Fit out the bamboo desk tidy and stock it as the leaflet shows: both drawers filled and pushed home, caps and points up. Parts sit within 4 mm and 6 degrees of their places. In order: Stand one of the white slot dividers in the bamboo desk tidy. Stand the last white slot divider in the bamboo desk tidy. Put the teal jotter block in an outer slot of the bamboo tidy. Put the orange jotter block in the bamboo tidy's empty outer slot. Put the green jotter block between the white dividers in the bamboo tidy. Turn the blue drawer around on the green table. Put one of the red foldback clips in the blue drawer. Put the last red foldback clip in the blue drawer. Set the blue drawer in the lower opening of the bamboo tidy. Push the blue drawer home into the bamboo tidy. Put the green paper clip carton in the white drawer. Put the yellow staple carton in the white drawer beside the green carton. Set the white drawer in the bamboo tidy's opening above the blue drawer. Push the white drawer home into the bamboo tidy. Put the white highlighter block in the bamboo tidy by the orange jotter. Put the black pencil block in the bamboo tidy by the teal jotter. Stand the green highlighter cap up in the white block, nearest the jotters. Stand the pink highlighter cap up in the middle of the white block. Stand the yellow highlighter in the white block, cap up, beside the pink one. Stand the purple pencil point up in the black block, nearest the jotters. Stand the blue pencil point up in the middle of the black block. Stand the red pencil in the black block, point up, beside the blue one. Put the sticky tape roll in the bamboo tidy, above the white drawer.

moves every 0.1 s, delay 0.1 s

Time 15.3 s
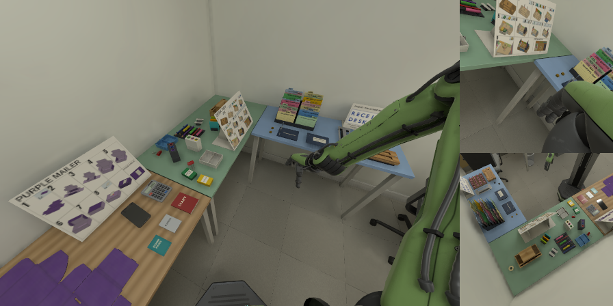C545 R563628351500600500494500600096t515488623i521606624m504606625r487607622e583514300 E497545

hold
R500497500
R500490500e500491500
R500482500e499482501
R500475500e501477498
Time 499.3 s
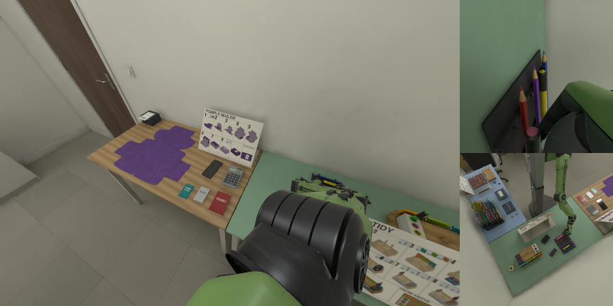C546 R622687354572559464544500590005t515532624i516559626m507544565r490541557e578603299 E451546

R501474500e502476500
R500477500e500478500
R499477500e500478500
R500477499e500479500
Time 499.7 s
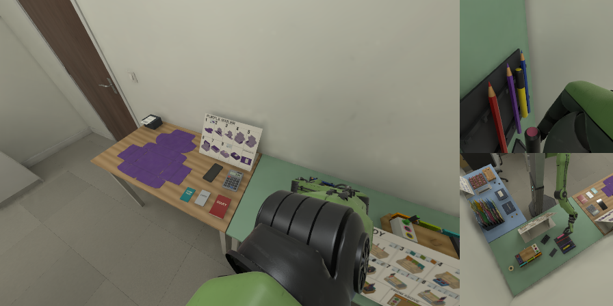C546 R622686354573558465544500590005t515532624i516559626m507544563r490542556e579602299 E451546

R500481499e497481500
R500489500499500501500e497489500
R500497500
hold
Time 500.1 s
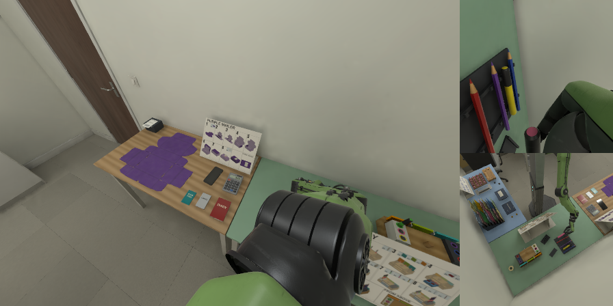C546 R622687354572559464544500590005t515532624i516559626m507544563r490542556e578602299 E451546

hold
hold
hold
R494499507505503502500
R487500516511506504500
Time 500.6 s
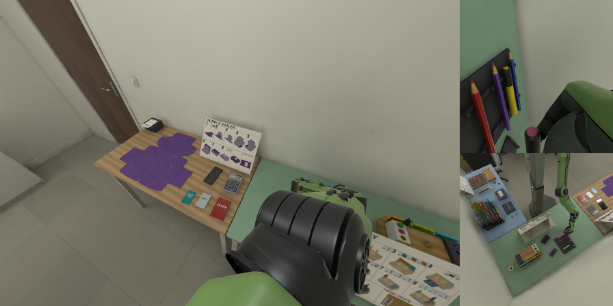C546 R622687354572559464544501590005t515532624i516559626m507544563r490542556e578602299 E451546

R480500526517508507500
R475499533522510510500
R474497536523512511500
R474495535523513511500
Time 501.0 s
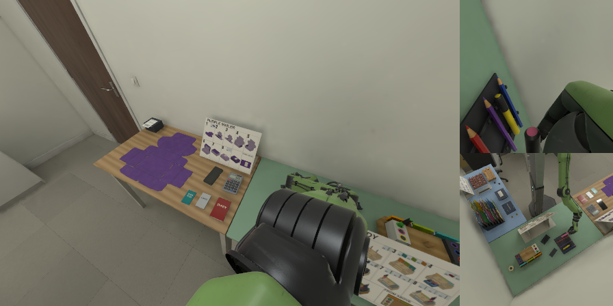C546 R615688362564571470553488584005t515532624i516559626m507544563r490542556e574604303 E451546

R474493535523513511500
R475491535523513511500
R475489534523513511500
R476488533522513511500
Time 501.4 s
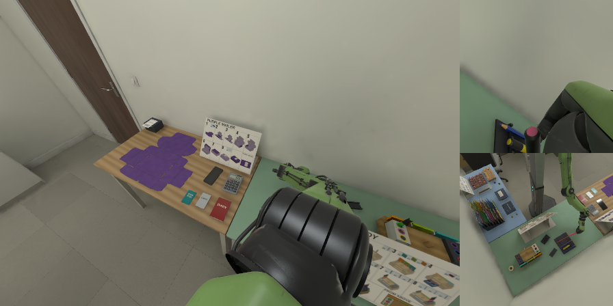C546 R602686381543590490574471561005t515532624i516559626m507544563r490542556e567605310 E451546

R477486533522513512500
R478485532522514512500
R479483531521514512500
R479482530521514512500
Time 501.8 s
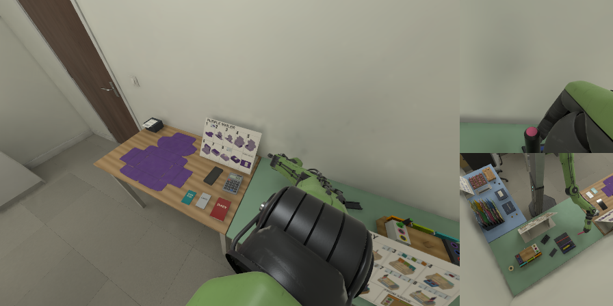C546 R592681394529595512587469537005t515532624i516559626m507544563r490542556e561604317 E451546

R480480530521514512500
R482479529521515513500
R483478528520515513500
R483478525519515513500
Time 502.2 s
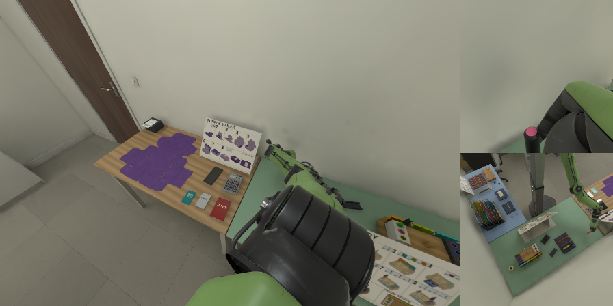C546 R582672410515590540598482504005t515532624i516559626m507544563r490542556e554602323 E451546

R488482519515511510500
R493488512509507506500
R497494505504504503500
hold
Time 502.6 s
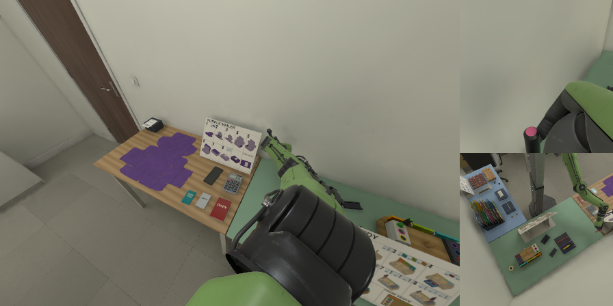C546 R576664420510581557599498485005t515532624i516559626m507544563r490542556e550600327 E451546

hold
hold
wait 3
R500501500
hold
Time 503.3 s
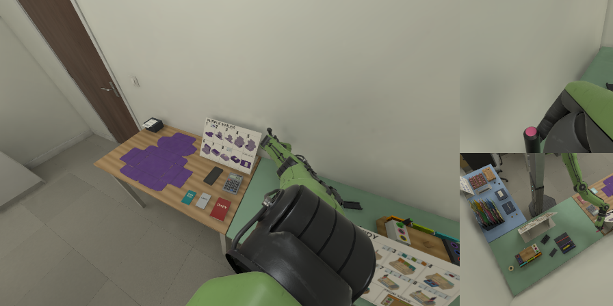C546 R576663420510581558599499484005t515532624i516559626m507544563r490542556e550600327 E451546

hold
R499499500
B500500497
B500500490
B500500479
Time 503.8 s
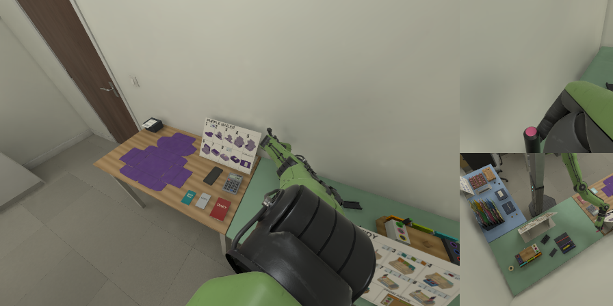C546 R576664420510581558599499484005t515532624i516559626m507544563r490542556e549600328 E451546

R502500500 B500500467
B500500456
R502500499 B500500447
B500500439
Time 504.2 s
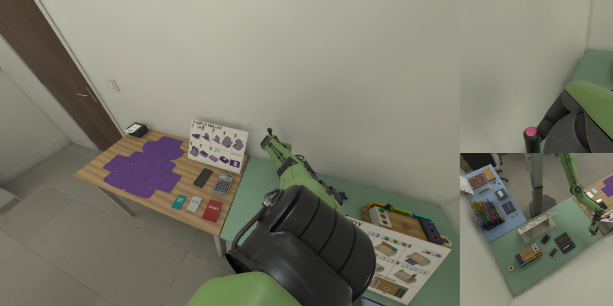C546 R576664420510581558599499484005t515532624i516559626m507544563r490542556e547600328 E451546

B500500433
R500500500 B500500428
R501500500 B500500425
B500500423
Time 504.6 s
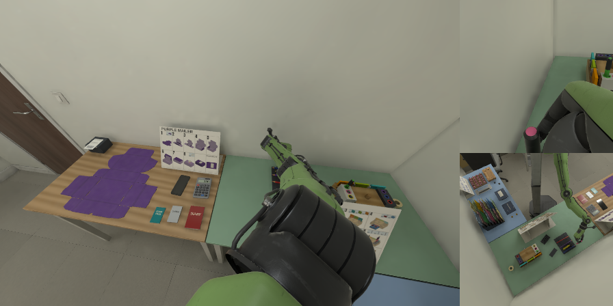C546 R576664420510581558599499483005t515532624i516559626m507544563r490542556e546600329 E451546

B500500423
Rt502509497m500501500r500501500 B500500424
B500500427
B500500432
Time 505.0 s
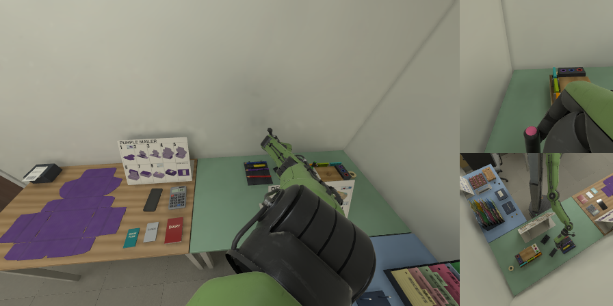C546 R576664420510581558599499484005t516532624i516559626m507545563r490543556e546600329 E451546

B500500438
B500500447
R498499499 B500500455
B500500465
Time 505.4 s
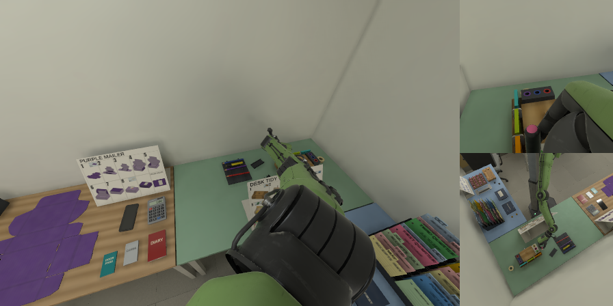C546 R576664420510581558599499484005t516532624i516559626m507545563r490543556e547600328 E451546

R498499500 B500500476
B500500488
R498499500
hold
